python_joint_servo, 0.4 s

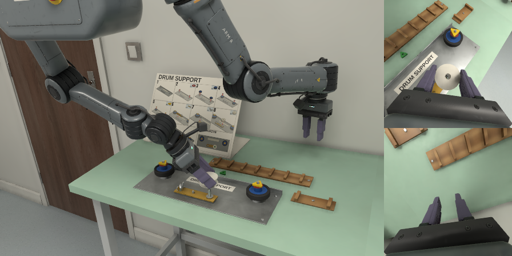R joints 19 16 28 62 -52 -84 36, 480 -481 119, 0 -1 -100, 27 96 -1, 36. L joints 17 1 -100 81 10 -47 -148, 175 -235 82, 27 -54 -80, -89 -45 0, 55. Torso joints 688. Base. Camera -599 -604 608, 81 43 -39, 44 -89 -8
right.servo_j([0.332, 0.286, 0.486, 1.085, -0.910, -1.473, 0.624])
right.gripper.move(0.036)
left.servo_j([0.298, 0.024, -1.742, 1.421, 0.181, -0.829, -2.586])
left.gripper.move(0.055)
torso.move(0.688)
base.move(0.000, 0.000, 0.000)

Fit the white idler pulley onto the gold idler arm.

left.servo_j([0.297, 0.018, -1.746, 1.397, 0.180, -0.811, -2.583])
left.gripper.move(0.049)
